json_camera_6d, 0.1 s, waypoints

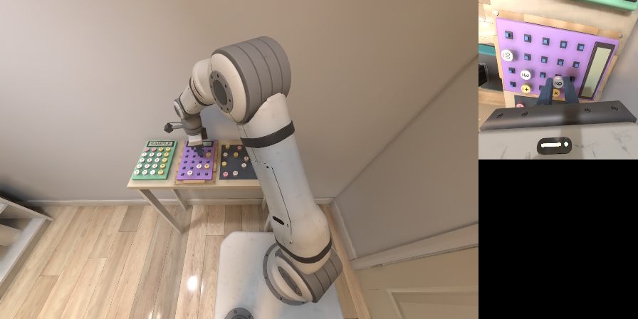R -172 -37 745, 0 61 79, -25 -77 59, 19. Camera 628, 0 -62 -79
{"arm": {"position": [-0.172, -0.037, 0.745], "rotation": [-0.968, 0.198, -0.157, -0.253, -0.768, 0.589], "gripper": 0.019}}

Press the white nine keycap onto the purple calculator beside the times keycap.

{"arm": {"position": [-0.171, -0.030, 0.753], "rotation": [-0.971, 0.187, -0.149, -0.239, -0.767, 0.596], "gripper": 0.009}}
